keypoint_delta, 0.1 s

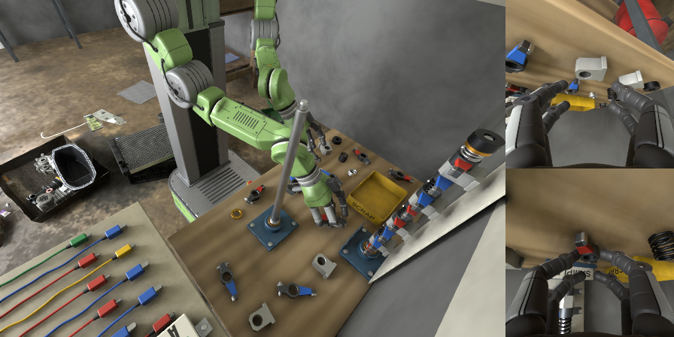R 257 539 311, 61 74 -27, 41 0 91, 24, tips 19 -20 146, 18 20 146, -18 13 143, -18 -14 144. L 228 509 530, 61 75 -26, 39 -1 92, 64, tips 18 40 147, 18 -40 147, -18 -40 147, -18 40 147. Base. Camera 1285, 4 75 66, 100 -5 0

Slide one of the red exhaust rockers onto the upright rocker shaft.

R500500500506501516493501486t500529487i500461480m500470485r500530485 L500500500502500504498500496t500500500i500499500m500500500r500499500 B500500500
